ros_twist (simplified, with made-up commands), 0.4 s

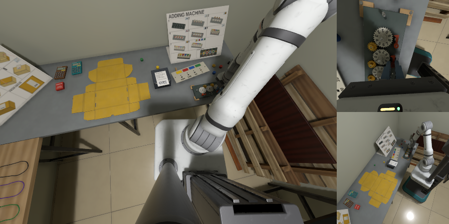R 388 -197 38, -1 1 -100, -90 -43 0, 11. Base. Camera -21 149 696, 36 -1 -93, -1 -100 0

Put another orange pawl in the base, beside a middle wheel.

twist: {linear: {x: 0.000, y: 0.000, z: -0.014}, angular: {x: 0.00, y: 0.00, z: 0.00}}
gripper: {position: 0.000}
cmd_vel: {linear: {x: 0.000, y: 0.000}, angular: {z: 0.000}}
